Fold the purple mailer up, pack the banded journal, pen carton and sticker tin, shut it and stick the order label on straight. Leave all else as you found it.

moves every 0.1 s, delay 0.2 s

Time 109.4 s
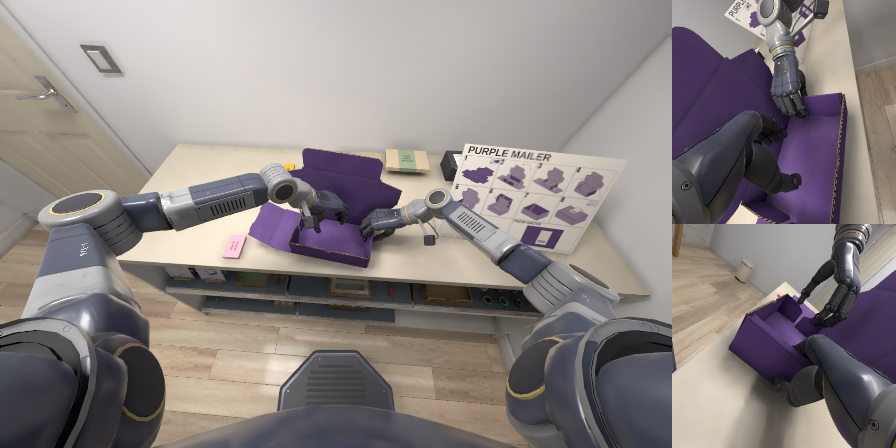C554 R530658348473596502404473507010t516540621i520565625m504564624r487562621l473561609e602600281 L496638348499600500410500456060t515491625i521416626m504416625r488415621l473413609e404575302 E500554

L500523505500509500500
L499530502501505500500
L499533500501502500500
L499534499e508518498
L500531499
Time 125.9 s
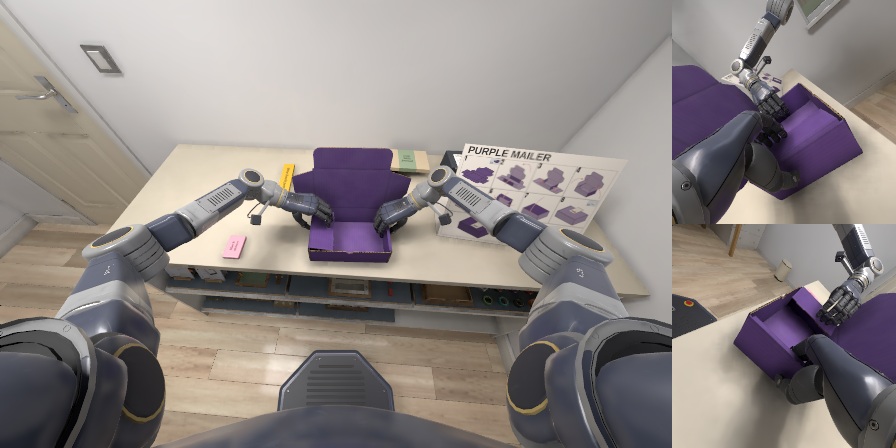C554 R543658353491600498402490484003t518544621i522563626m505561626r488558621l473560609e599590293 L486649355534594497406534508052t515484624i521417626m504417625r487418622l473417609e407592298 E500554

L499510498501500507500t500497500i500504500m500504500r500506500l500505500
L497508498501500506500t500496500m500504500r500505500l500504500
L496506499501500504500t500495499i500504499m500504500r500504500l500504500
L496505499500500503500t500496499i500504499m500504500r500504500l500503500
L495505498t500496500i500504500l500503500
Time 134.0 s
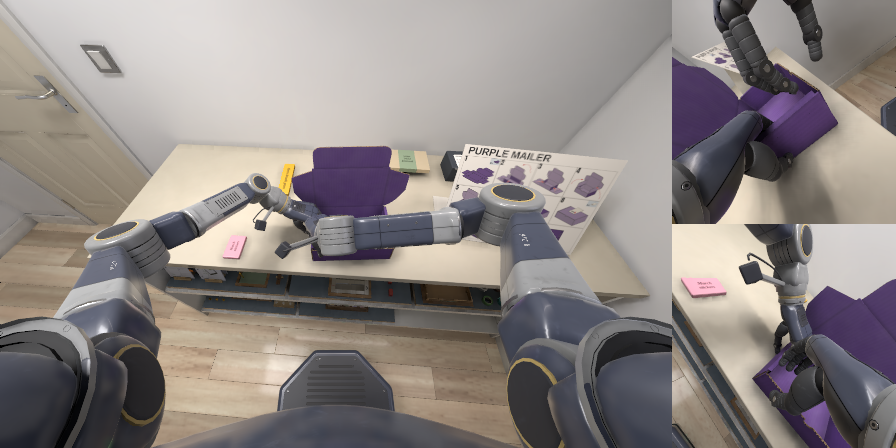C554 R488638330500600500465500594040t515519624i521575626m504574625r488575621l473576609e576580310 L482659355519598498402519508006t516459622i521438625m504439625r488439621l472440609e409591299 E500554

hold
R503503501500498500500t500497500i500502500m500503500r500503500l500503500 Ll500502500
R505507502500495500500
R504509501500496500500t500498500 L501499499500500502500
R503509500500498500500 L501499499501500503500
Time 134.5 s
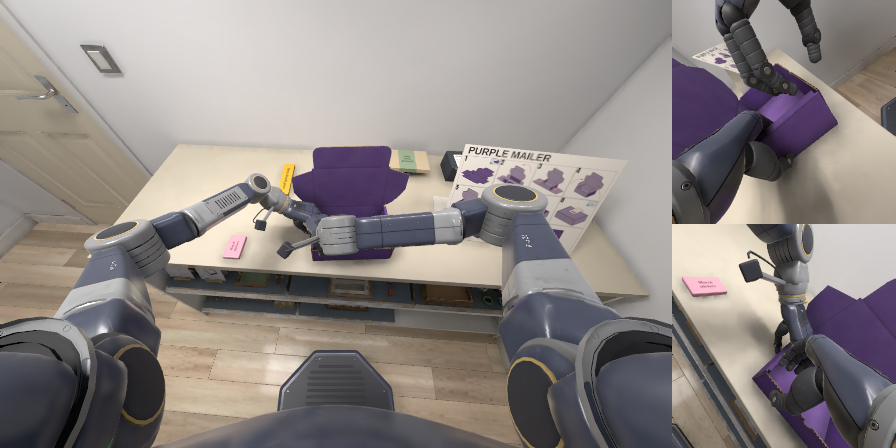C554 R489639331500600500463500593042t515518624i521575626m504575625r488576621l473578609e577580310 L482659355519598498402519508006t516459622i521438625m504439625r488439621l472440609e409591299 E500554

R501509499 L501499499501500504500
R501510499e500502500 L501498499500500504500
R501514498i500502500 L501498499500500504500
R502517497 L501498499500500504500
R502521497i500504501 L502498499501500505500t500489496i500509498m501505499l500501500
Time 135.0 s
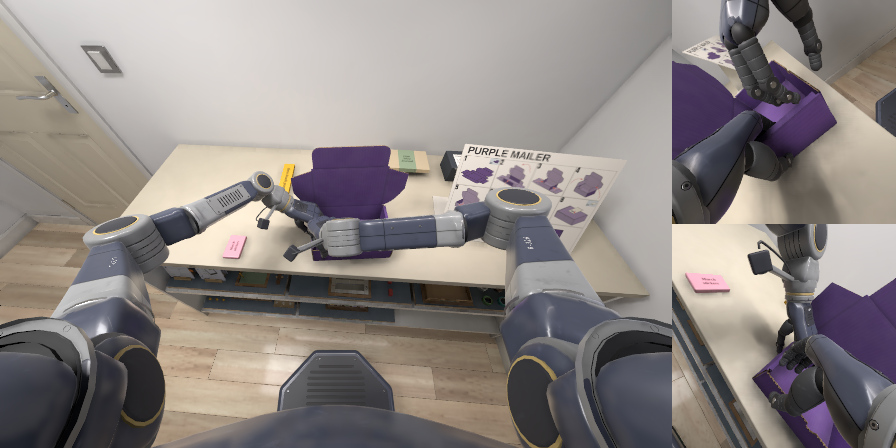C554 R489642332498600502460498592043t515517624i521574625m504577625r488577621l473579609e579581310 L482659355512599499401512508004t516459622i520439624m504440624r488439621l472442609e409588301 E500554

R502523496i500505502 L502498499501500504500e502490506
Ri500507503 L501498500500500502500e502493504
R503520495i501508503 Lt501486495i500510497m500505498l500501500
Ri501510504 L500499500
Ri501511504 Ll500501500
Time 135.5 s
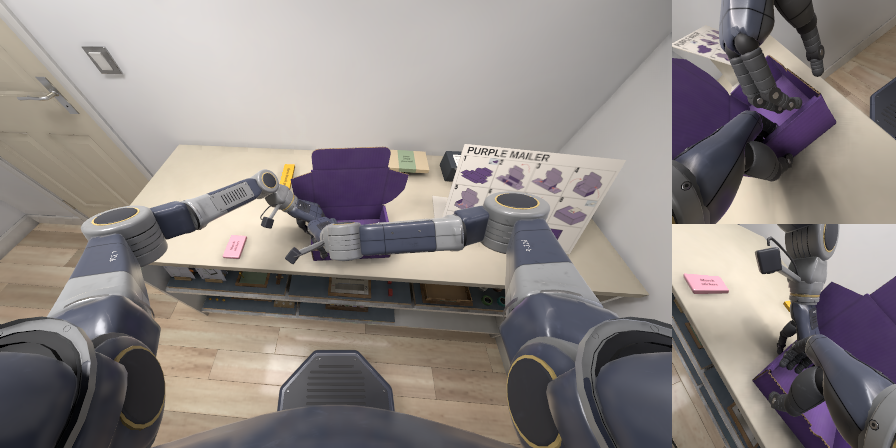C554 R488644333496600504460495592042t515517624i520572623m504577625r488577621l473579609e579583309 L482659355505600500400505508005t515460623i521440625m505441625r488439621l472442609e409585304 E500554

R502518496i501512504 Lm500506498l500501500
R503511496i502513503
R504502496t500498500i502515503m500502500r500502500l500502500 Lt502485494i499511496l500501500
R504491498i502515502e499487505 L499499500
R506481500497499498500t500497500i501514500m500503500r500503500l500503500 L497499500
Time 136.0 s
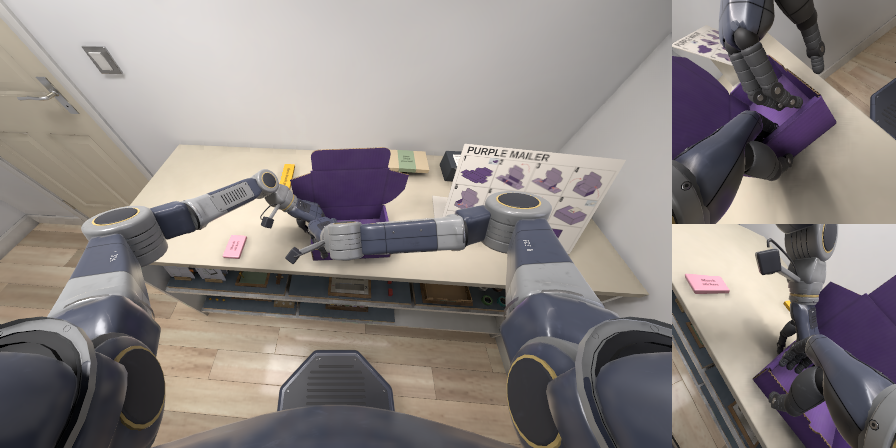C554 R489643332497600503460496592044t515517624i521575626m504577625r488578621l473579609e580583309 L482659355506600500400506508004t515460623i521440625m504441625r488439621l472444609e409585304 E500554

R516477500499495499500t500489500i499509498m500510500r500510500l500510500 L487499500
R529480500500492499500t500481500i499510498m500518500r500516500l500516497 L477499501
R538484501500491499500t500478500i499515498m500522500r500524500l500519493 L473499502
R541487502500491500500t500474494i499520494m500524496r500526496l500520489e544479475 L472499503e493498496
R543489501499492500500t500478492i500522489m500526490r500523492l500519487 L472500503
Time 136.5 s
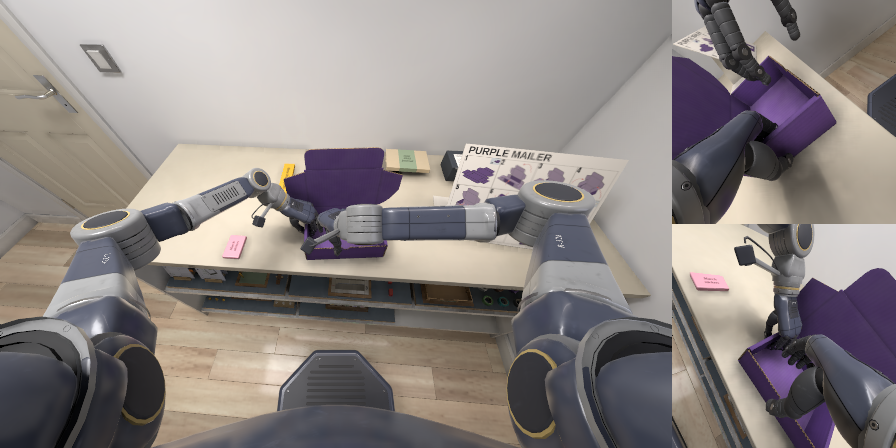C554 R499634332499600500453499588076t515502625i522596626m504591626r488591622l472594608e588575306 L475659356506600500400506508004t515460623i521440625m504441625r488439621l472444609e407585301 E500554

R545491499499493500500t501477487i500525483m500528483r500524485l497523481 L472500503
R548494496500494500500t500481486i500516487e540479460 L474500502
R549496494500494500500t501487489i500510491m500510492r500510493 L475499502
R550496494500495500500i500503496m500503497r500506496l499504495 L476499502
R546496495500496500500t499498498i500502498l499502497 L478500502
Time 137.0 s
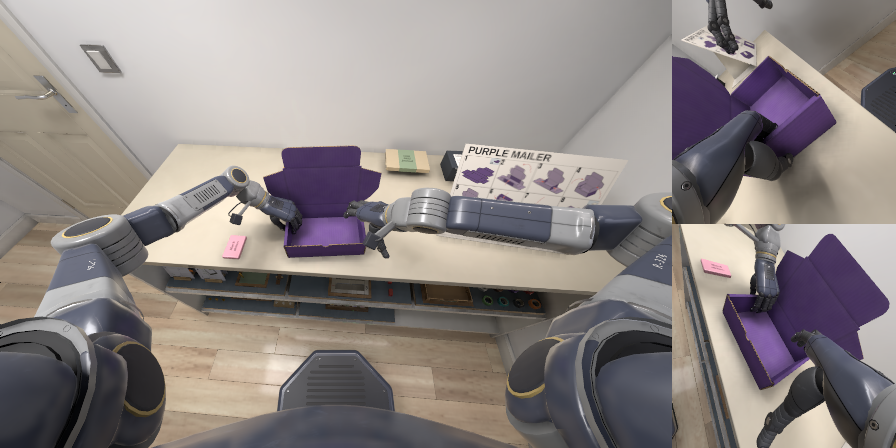C554 R524629332499600500441499581096t515467610i521628609m504629609r487627607l470622587e612564288 L460659358506600499400506508004t515460623i521440625m504441625r488439621l472444609e402585297 E500554

R528497497500497500500t499499499 L486500501
R509499499
hold
hold
R500500499 L500499499
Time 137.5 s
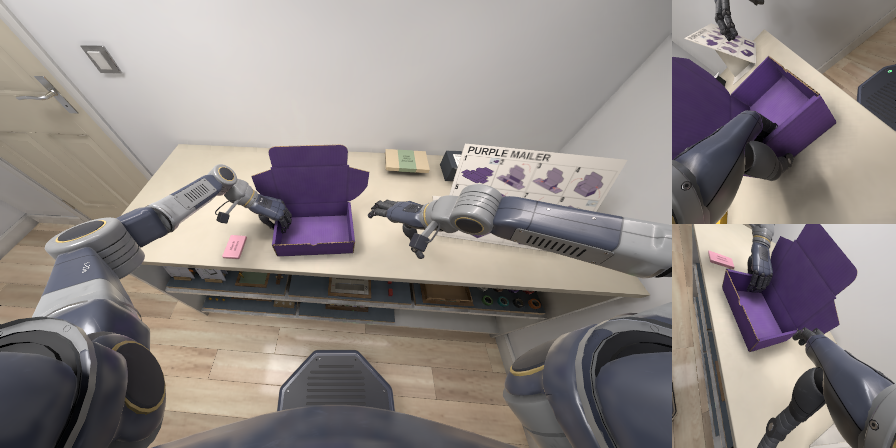C554 R539628330499600500436499577096t515464606i521630607m504630608r487631605l470623586e622557271 L452659359506600499400506508004t515460623i521440625m504441625r488439621l472444609e401585296 E500554

Le501496503
hold
hold
R517500489e506491482 Lt501492498i500505499m500503499
R535501480 L500498499t500499500i500500501m500501500
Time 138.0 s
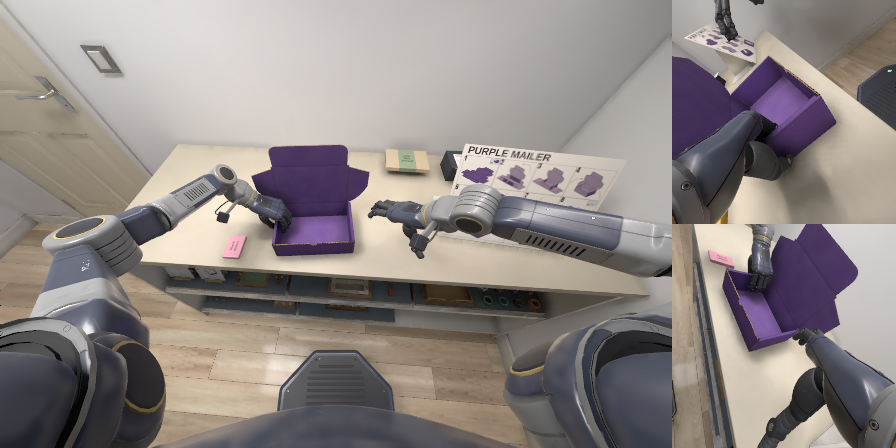C554 R539628330499600500436499577096t515464606i521630607m504630608r487631605l470623586e622557271 L452659359506600500400506508004t515460623i521440625m504441625r488439621l472444609e400584297 E500554

R542501475500500500500 L500493498t500502500i500499500m500498500r500498500l500498500
R541501475 L500486498t500503500i500497500m500497500r500497500
R541501477 L500475499t500503499i500496499m500496499r500495500l500495500
R541501477499500499500 L499465499t500510500i500492499m500492499r500492500l499490500
R540501477 L496462497500499500500t500516501i500488500m500487500r500489501l500486500e488478496
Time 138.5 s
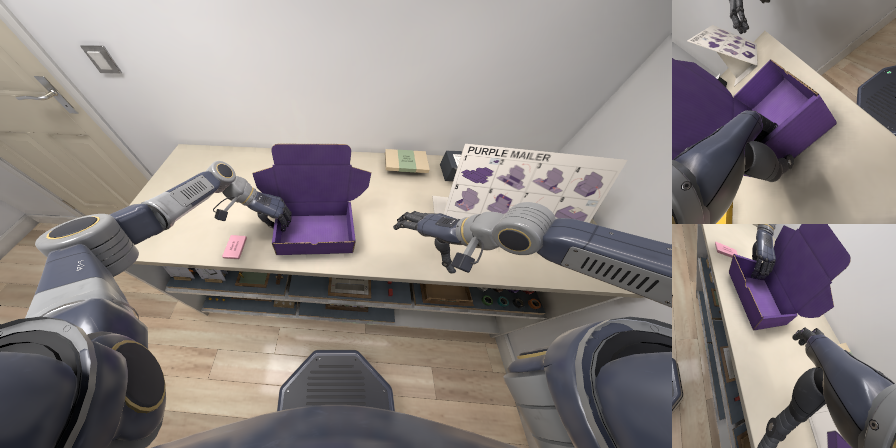C554 R558629320499600500436499577096t515464606i521630607m504630608r487631605l470623586e627552251 L452655359506600499400506508010t515463623i521437626m504439625r488437621l472442609e399583296 E500554

R537501478 L492464493500497501500t500507501i500498500m500497500r500497501l500492500
R523500486 L483470486499493501500t500511501i500494500m500493500r499492501l501489500
R508500495 L475477479499489500500t500515500i500488500m500487500r500487500l500484500
L467484475500487501500t500520500i500482500m500482500r500486500l500483500e470487460
L462487472500485501500r500488500l501489500e472486457
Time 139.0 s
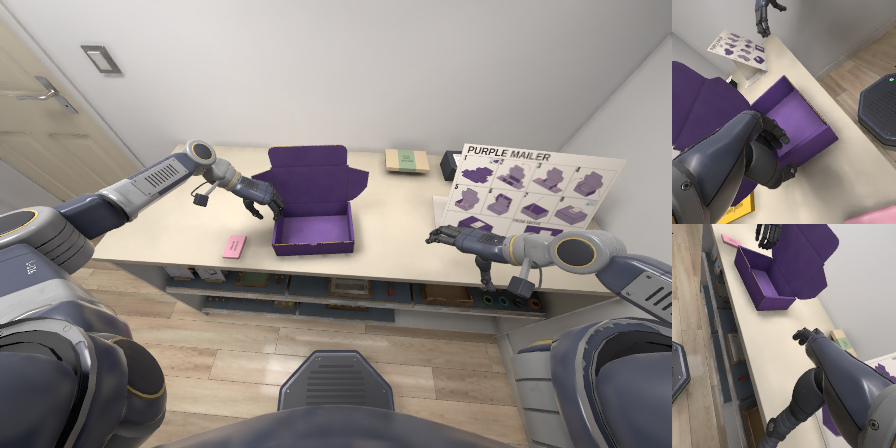C554 R575629310500600500437500577096t515464606i521630607m504630608r487631605l470623586e625554225 L447636355504600500400504500034t515477624i521428625m504428625r488426622l473426610e391573292 E500554

L461488469499484501500e475488452
L462488468499484501500m500498500l500497499e480490452
L462488469499485501500e484490450
L462488470499485501500e489489453
L462488470499485502500e492486451
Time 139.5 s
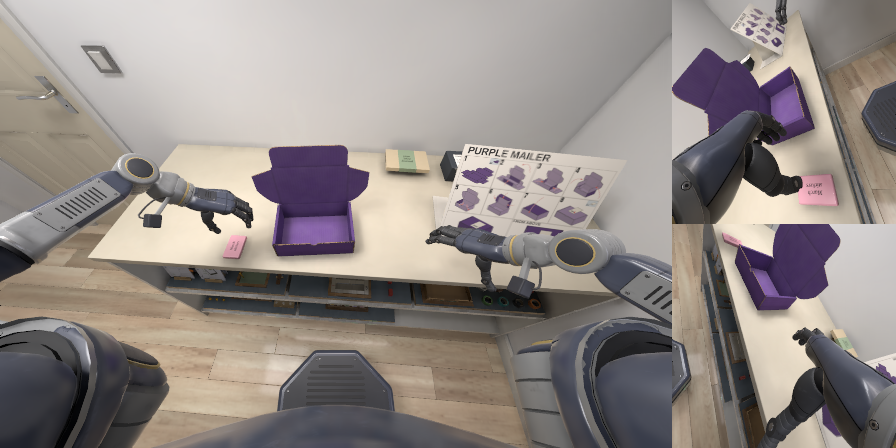C554 R575629310500600499436501577096t515464606i521630607m504630608r487631605l470623586e626554225 L426629339502600500404502471068t515495624i521412625m504412625r488412622l473411609e376566266 E500554

Re500499502 L465490471500486502500e496487455
L479494482500491501500
L493497494
hold
hold
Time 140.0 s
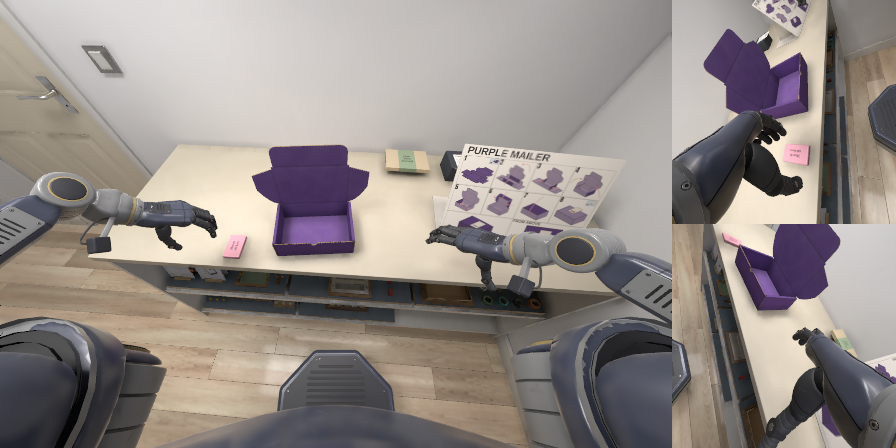C554 R575629311500600499436501577096t515464606i521630607m504630608r487631605l470623586e626553226 L410624327500600501413500450068t515495624i521412625m504412625r488411622l473409609e373560243 E500554

hold
hold
L500499498
L500499498
hold
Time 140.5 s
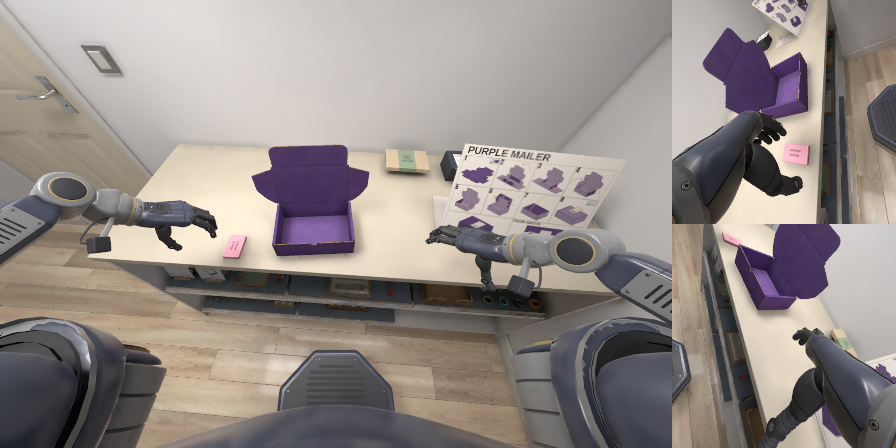C554 R575629311500600499436501577096t515464606i521630607m504630608r487631605l470623586e626553226 L410624327500600500413500451068t515495624i521412625m504412625r488411622l473409609e372560243 E500554

L500499499
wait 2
B502499504
B506497516
B513494533
B519492548
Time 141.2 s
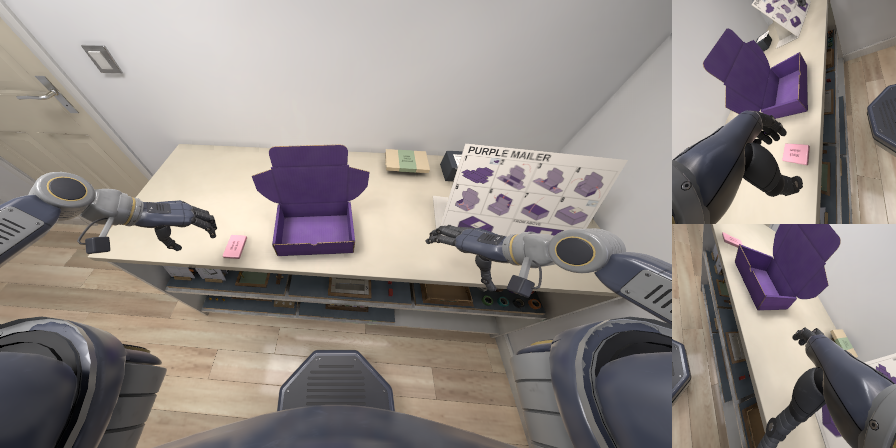C554 R575629311500600499436501577096t515464606i521630607m504630608r487631605l470623586e626553226 L410624327500600500413500451068t515495624i521412625m504412625r488411622l473409609e373560243 E500554

B524490559
B526489564
B526489565
B524490561
B520491552
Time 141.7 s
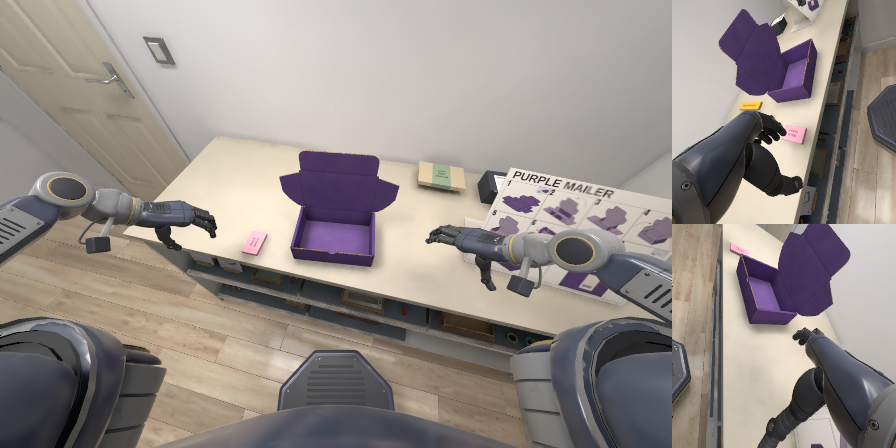C554 R575629311500600499436501577096t515464606i521630607m504630608r487631605l470623586e625553226 L410624327500600500413500451068t515495624i521412625m504412625r488411622l473409609e372560242 E500554

B515494539
B509497522
hold
hold
hold
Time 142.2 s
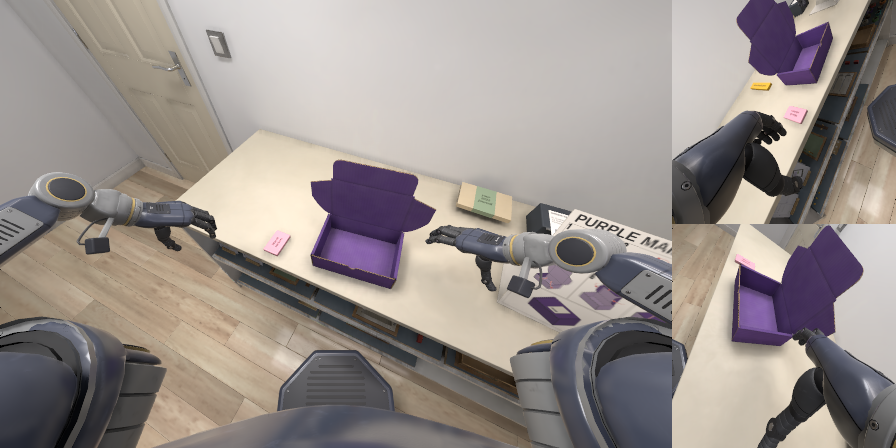C554 R575629310500600499436501577096t515464606i521630607m504630608r487631605l470623586e625553225 L410624326500600500413500451068t515495624i521412625m504412625r488411622l473409609e372560241 E500554

hold
hold
R511499508500507500500t500502502i500498502m500498502r500498501l500501499
R521498515500515500500t500503503m500499501
R525497517500517500500t500502502m500499502
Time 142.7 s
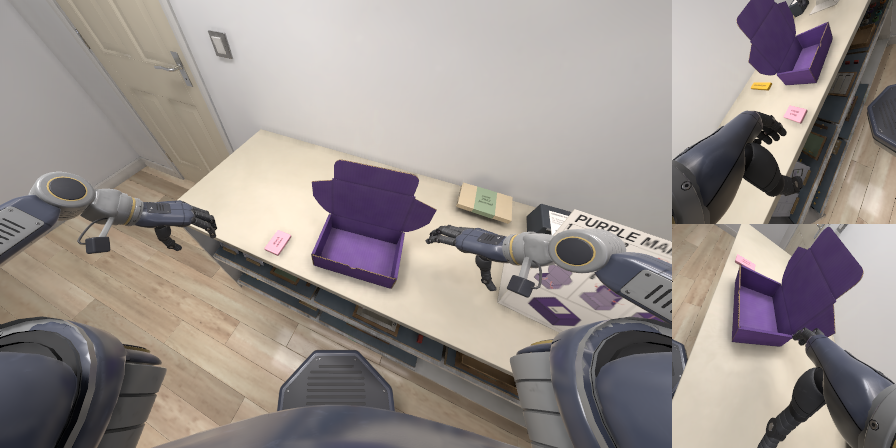C554 R575629311500600499436501577096t515464606i521630607m504630608r487631605l470623586e626553226 L410624327500600500413500451068t515495624i521412625m504412625r488411622l473409609e372560243 E500554

R525497518501517500500t500504503i500497502m500499501e500488508
R525498519501517500500t500500499i500499500
R525498519500517500500t500499499
R524498521500517500500i500501499
R523498523501517499500t500499500
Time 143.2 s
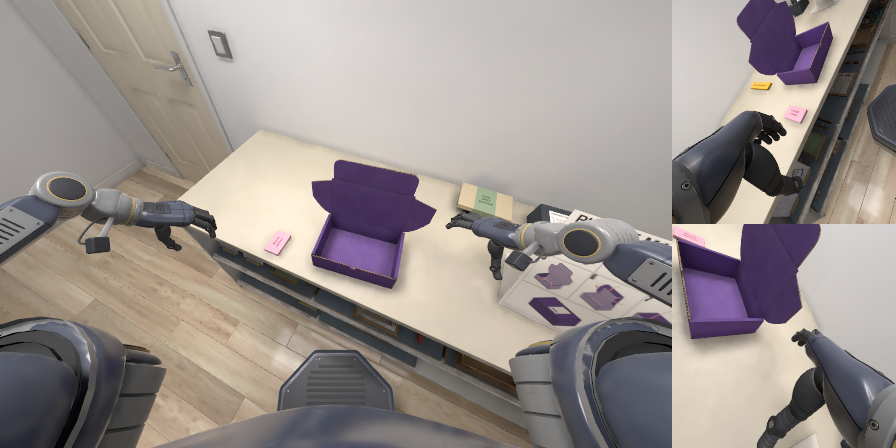C554 R588628320500600500463500593096t515467609i521627610m504628610r487629606l470624585e626548229 L410624327500600500413500451068t515495624i521412625m504412625r488411622l473409609e372560242 E500554

R523499525501517499500e500490523
R523500528500517500500e501494525
R522500531500517500500e501499527
R522500532500517500500e500502529
R522501533500516499500e499505530
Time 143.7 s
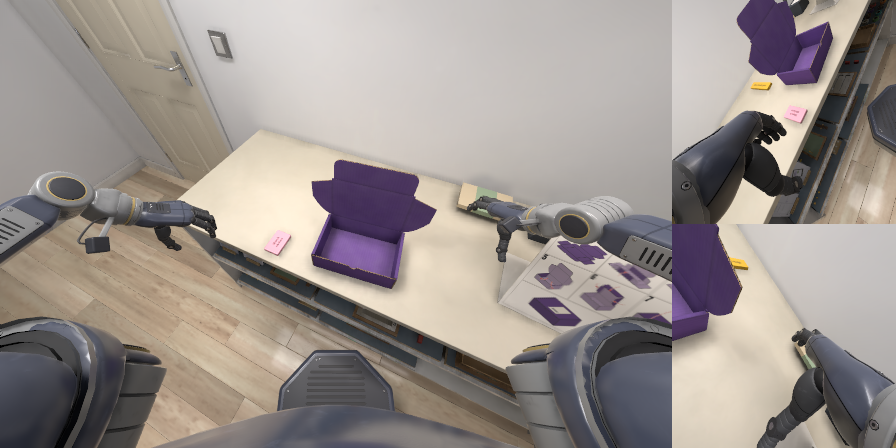C554 R601628334500600500494500600096t515465608i521627609m504628610r487629606l470624585e626544240 L410624327500600500413500451068t515495624i521412625m504412625r488411622l473409609e372560242 E500554

R522502534501514499500e498509531
R523503535501513499500e497510530
R524504536500512500500e495511532
R524505536500510500500e493512534
R525507537501509499500
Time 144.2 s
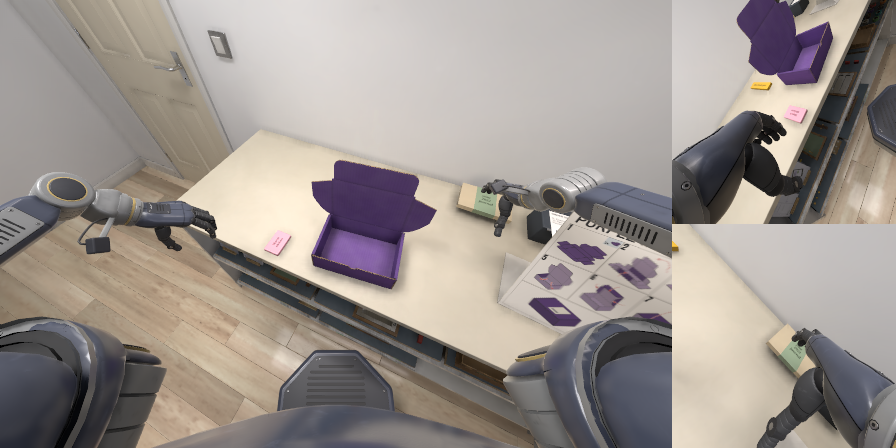C554 R614629353500600499523501597096t515465608i521627609m504628610r487629606l470624585e625548256 L410624327500600500413500451068t515495624i521412625m504412625r488411622l473409609e372560242 E500554

R526507537501508499500
R526508537501507499500
R526508537501507499500
R524508535500506500500e478519537
R515505521e484512525
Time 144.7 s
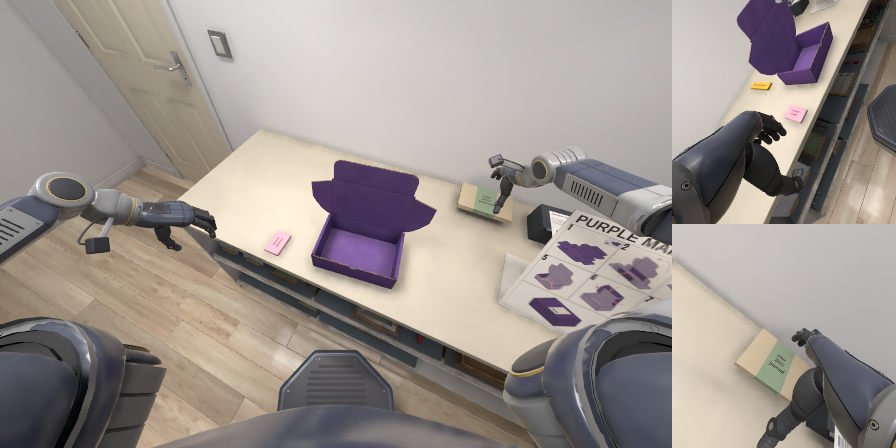C554 R628633374500600500540501592096t515465608i521627609m504628610r487629606l470624585e621557274 L410624327500600500413500451068t515495624i521412625m504412625r488411622l473409609e372560242 E500554

R505501506501501499500e495506507
Re500502499
R501497498
hold
R500504500t500501501i500501500r500499501l500500501
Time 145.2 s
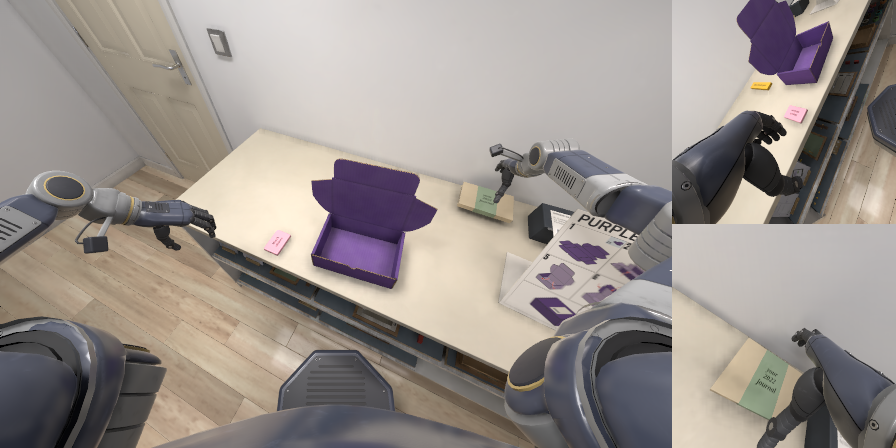C554 R635635383500600500545501589096t515465608i521627609m504628610r487629606l470624585e615562284 L410624326500600500413500451068t515495624i521412625m504412625r488411622l473409609e372560241 E500554

R504517505501500499500i500500501
R508531510502500499500i500499501
R507535508502500499500
R504531504
R502528501
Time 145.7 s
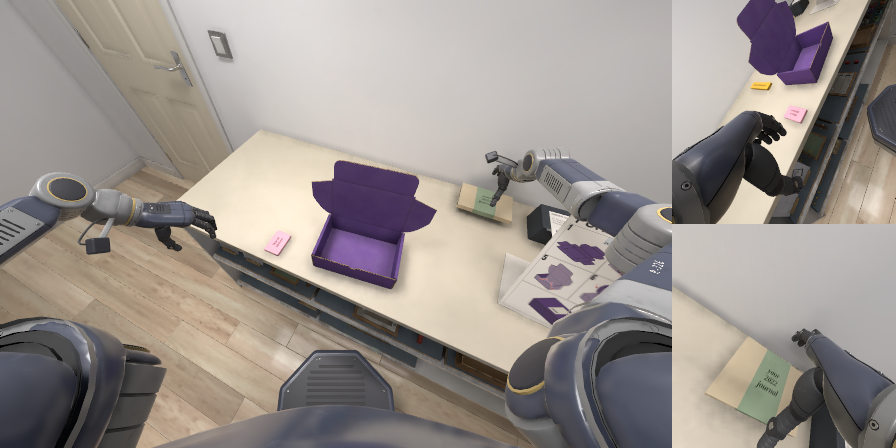C554 R637643386500600501545499589096t515466609i521628609m504628610r488628607l470623586e612569287 L410624327500600500413500451068t515495624i521412625m504412625r488411622l473409609e372560242 E500554

R500525499
R499514498
R500504499
hold
Ri500496503m500496503r500496504l501499502
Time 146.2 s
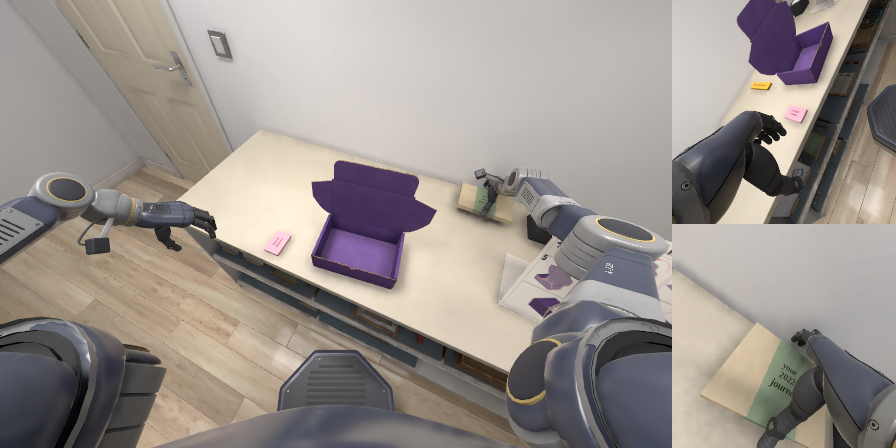C554 R638657387501600502545498589096t515466609i521627610m504628610r488628607l470623586e606580291 L410624326500600500413500451068t515495624i521412625m504412625r488411622l473409609e372560242 E500554

Ri500488509m500488509r500488509l502492508
Rm500488509r500488509l502491509
Ri500489508m500489508r500487509l501488510
Ri500489507m500489507r500488507l500489508
Rt500501501i500493505m500495503r500495503l499495503
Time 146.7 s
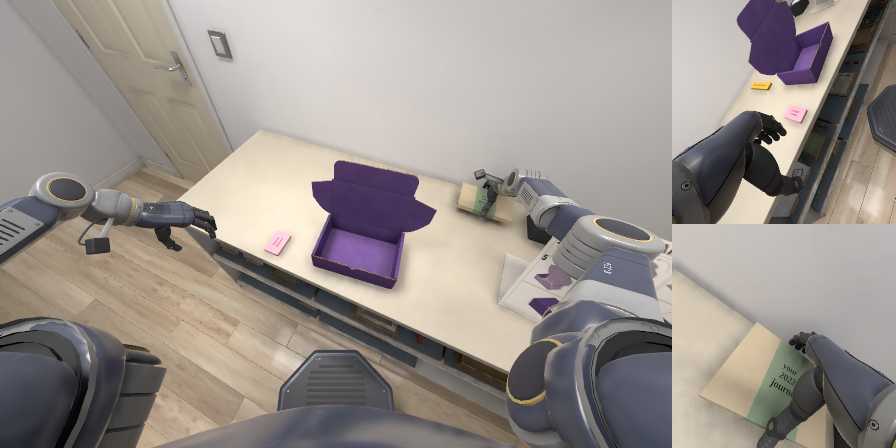C554 R638657387501600502545498589096t515466609i521618617m504619617r488619614l472615594e606580291 L410624326500600500413500451068t515495624i521412625m504412625r488411622l473409609e372560242 E500554

Rt500506504i500500499m500502498l499502499
R499500498r500502499
Rt500510507i500496501m500499500r500497502l499501500
Rt500508505m500497502
Rt500507504r500498501
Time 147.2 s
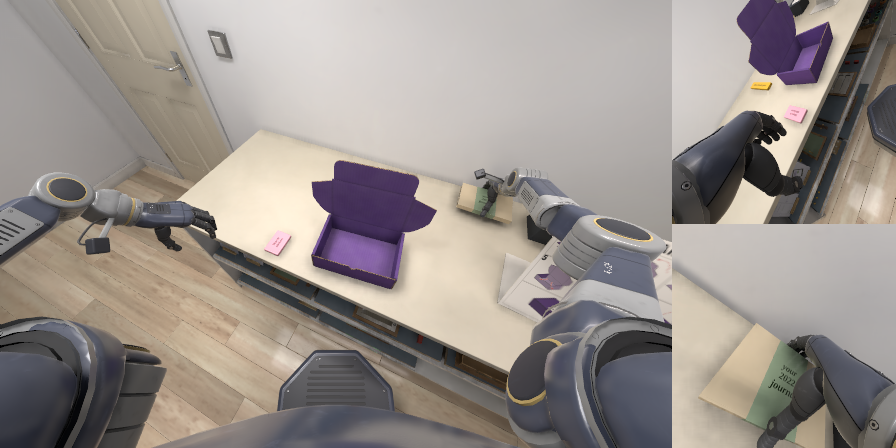C554 R638657387501600502545498589096t515468611i521612620m504614620r488611619l472607601e606580291 L410624326500600500413500451068t515495624i521412625m504412625r488411622l473409609e372560242 E500554

Ri500494502r500495501
Rt497503501i500491503
R500498499m500497500
R498489498i500491504m500497501e506489497
R496477496t497504502i500490504m500496501e513479493
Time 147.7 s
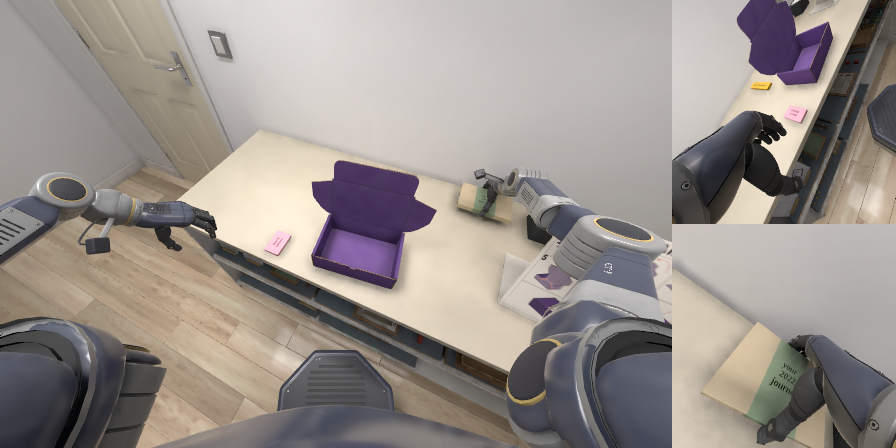C554 R638657387501600502545498589096t516475615i521613620m504612622r487611620l471605602e606580292 L410624327500600500413500451068t515495624i521412625m504412625r488411622l473409609e373560242 E500554

R492467493501499500500e518474488
R487463490501498500500t496505502i500488504r501494502e518471486
R482465486500496500500
R478469481499496500500t495505501i500486504m501495501r501493502
R474477475500496500500
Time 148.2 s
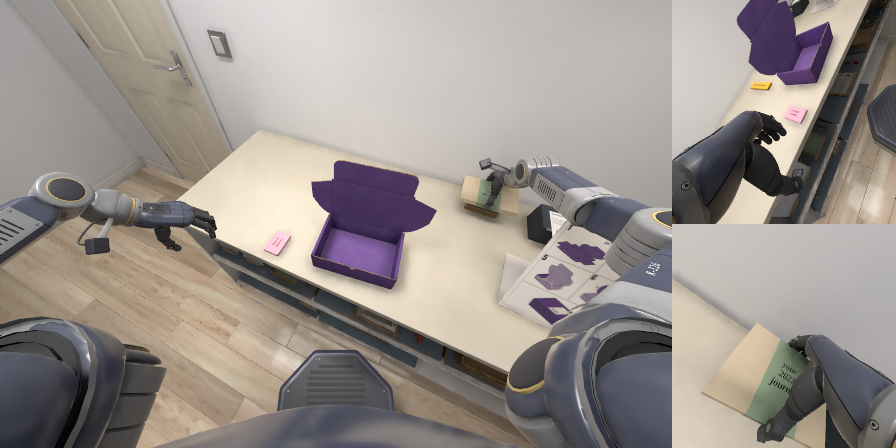C554 R633643384501600503543497590096t516477617i521614620m504612622r487612620l471605602e613569286 L410624326500600500413500451068t515495624i521412625m504412625r488411622l473409609e372560242 E500554

R471484469500495501500t495505501i500484505m501493501r501492502e513474476
R469490465499495501500
R468492463500496500500t495506502i499483506m500492502r501491503
R468493463500495500500
R470494465499495501500t495508503i499481506m500492502
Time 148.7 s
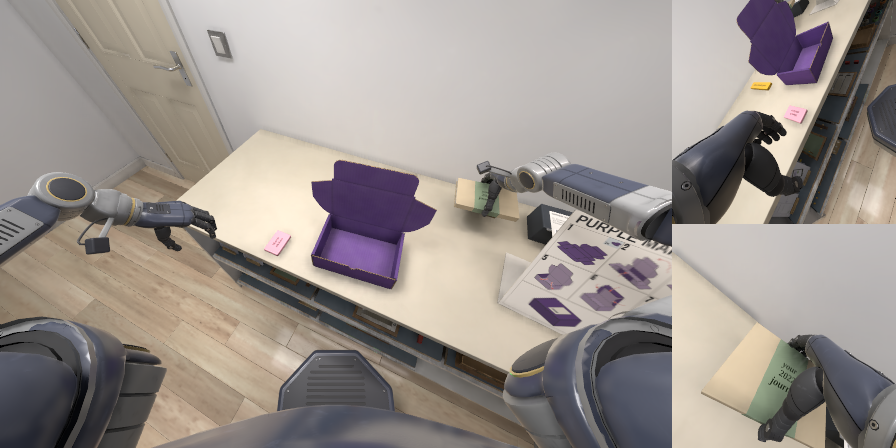C554 R618634369501600502535497594096t515477617i522613620m504612622r488612619l471605602e621554273 L410624326500600500413500451068t515495624i521412625m504412625r488411622l473409609e372560242 E500554

R481496479r500490503e503493488
R494498493e500496498
R499499500500500500500t496512504i499481505m500493501e499500503
Re499500503
Rt496514504i499480505m500492501r501490503
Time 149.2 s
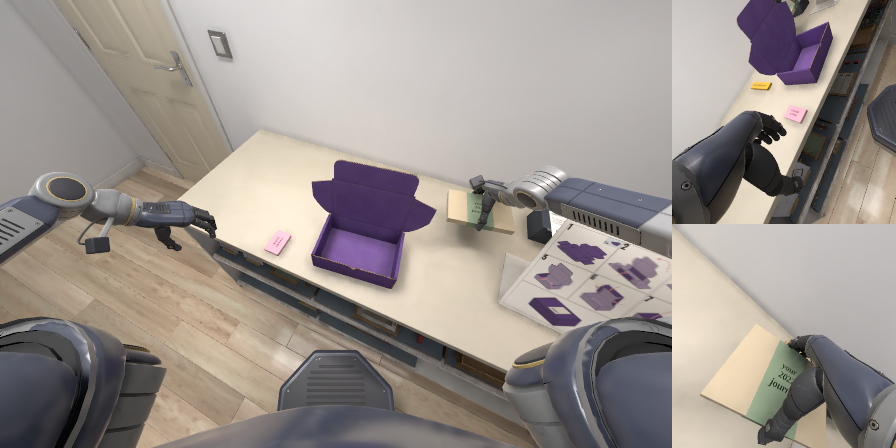C554 R608632358501600502531498595096t515475617i521612621m504610623r488610620l471605602e624548264 L410624327500600500413500451068t515495624i521412625m504412625r488411622l473409609e372560242 E500554

R500498498
Rt496515505i500479505m501492501 B499507494
B498519484
Rt495515505m501491501r501489503 B497533473
B497544465
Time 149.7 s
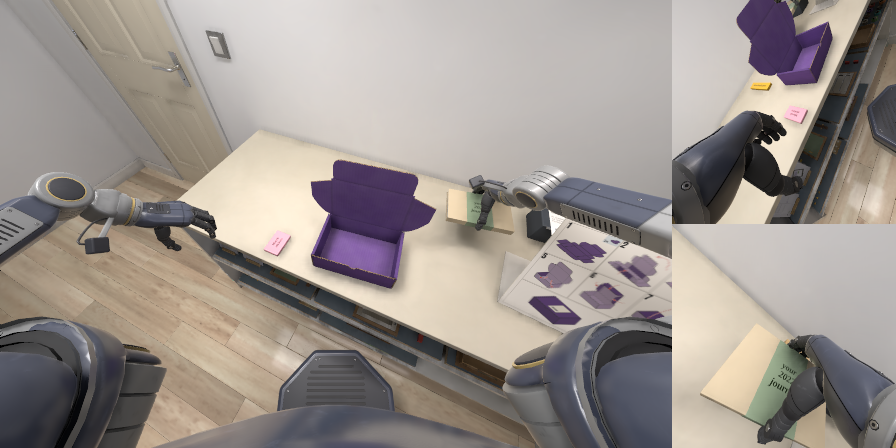C554 R607633358500600502531498595096t515475617i521611621m504610623r488610620l471605602e623548264 L409624326499600500413499451068t515495624i521412625m504412625r488411622l473409609e372560241 E500554

B496552458
B496557453
B496559452
B497557453
B497551457
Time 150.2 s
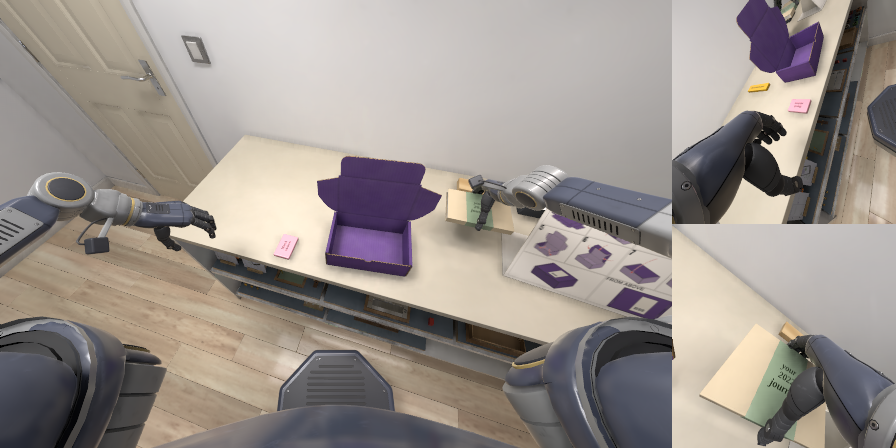C554 R608632358501600502530497595096t515474616i522610621m505610623r488609621l471605602e626548267 L410624327500600500413500451068t515495624i521412625m504412625r488411622l473409609e376560240 E500554

B497543464
Rt497516505m500492502r500489503 B497532474
B498519484
hold
hold
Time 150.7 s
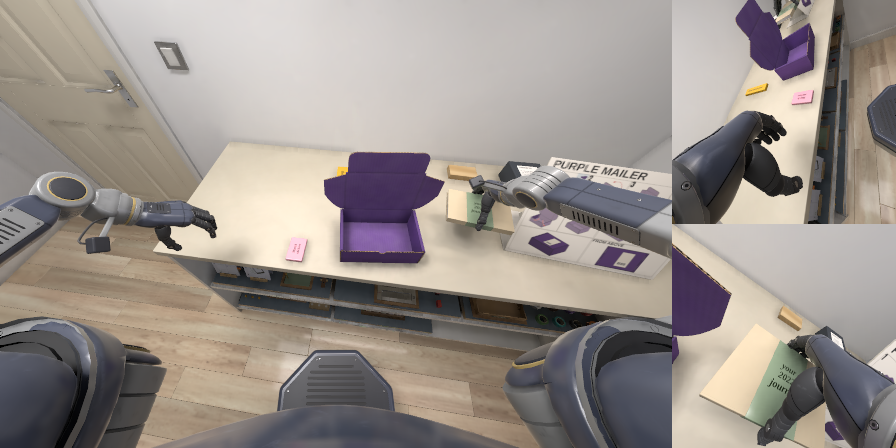C554 R608632358501600502530497595096t515474617i522610621m504610623r488609621l471605602e626548265 L411625327500600500413500451068t515495624i521412625m504412625r488411622l473409609e375560242 E500554

hold
hold
Rt496516505i499479505m500491501r501488503
hold
hold
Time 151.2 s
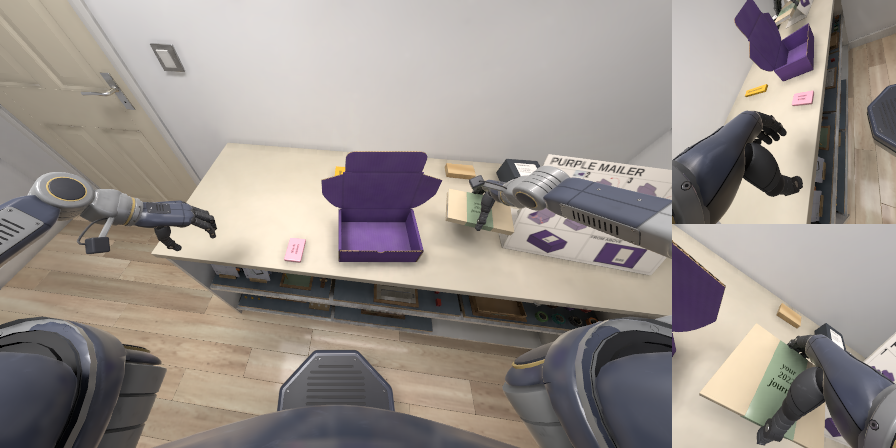C554 R607633358501600502531498595096t516474617i522610621m504610623r488609621l471605602e623548263 L410624326500600500413500451068t515495624i521412625m504412625r488411622l473409609e372560242 E500554

hold
L501499499
hold
R493498498501499500500
R475498496503497499500
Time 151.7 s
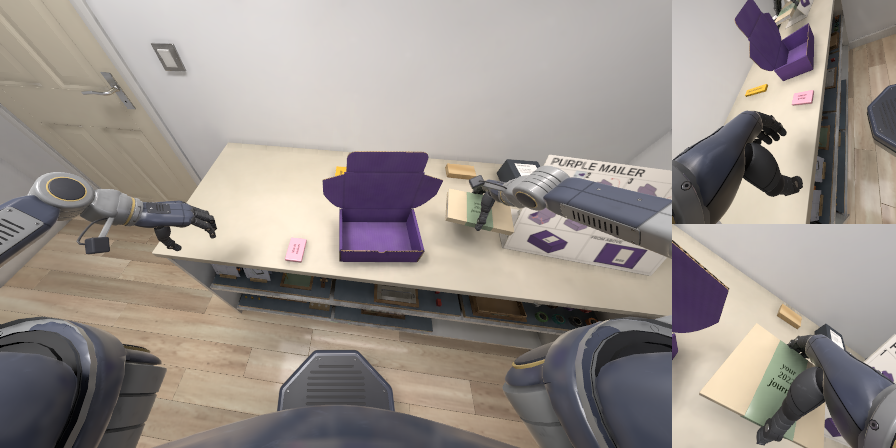C554 R608632358501600502531498595096t516474617i521610621m504609623r488609621l471605602e624548264 L410624326500600500413500451068t515495624i521412625m504412625r488411622l473409609e372560242 E500554

R458498494506496499500t495516505i500478505
R452498493507495499500e501517503
R452499493507494499500e499519507
R451499494507494499500e498522510
R452499494507494499500e496523512 Le499500501
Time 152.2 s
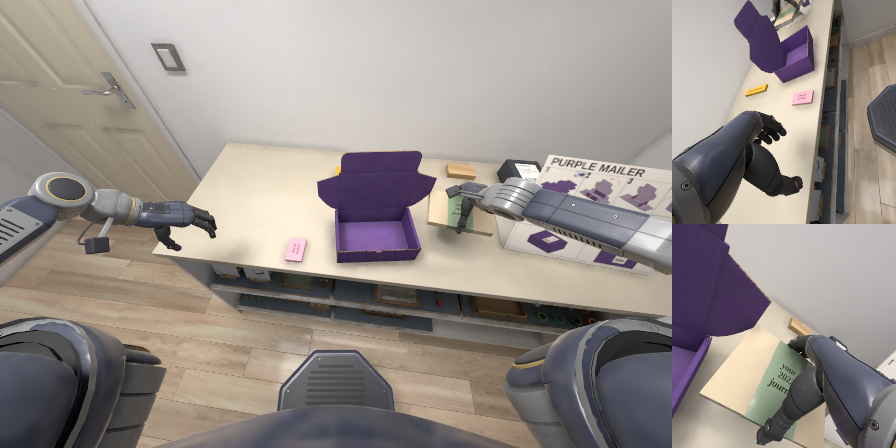C554 R590632356502599511524489596096t516474617i521610621m504609623r488609621l471605602e624553264 L410624326500600500413500451068t515495624i521412625m504412625r488411622l473409609e372560242 E500554

R452499493506494499500e494524515
R452499493506495499500e492525518
R452499493506495499500e489522522
R453499493507494499500e486521523
R453500493507494499500e484522524
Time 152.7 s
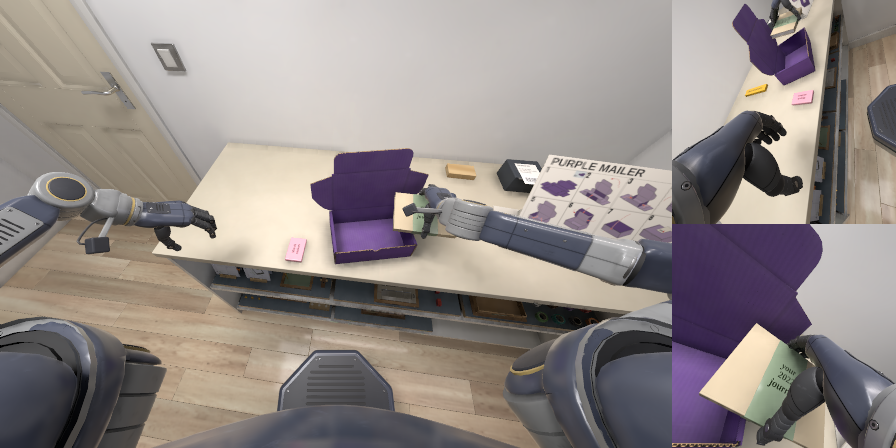C554 R563632354502597524514476596096t516474617i521610621m504609623r488609621l471605602e622566271 L410624327500600500413500451068t515495624i521412625m504412625r488411622l473409609e372560242 E500554

R453500493506494499500e480522526
R453499494506494499500e477521527
R459499494506495500500e477517524
R477499496
hold
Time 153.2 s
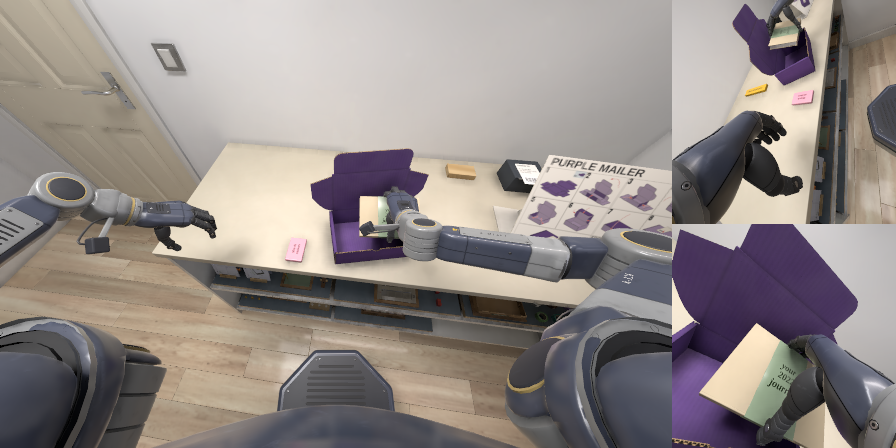C554 R538632351501593536502464593096t516474617i522610621m504609623r488609621l471605602e612578284 L410624326500600500413500451068t515495624i521412625m504412625r488411622l473409609e373560242 E500554

hold
hold
hold
R493503500500496500500
R485508501500493500500
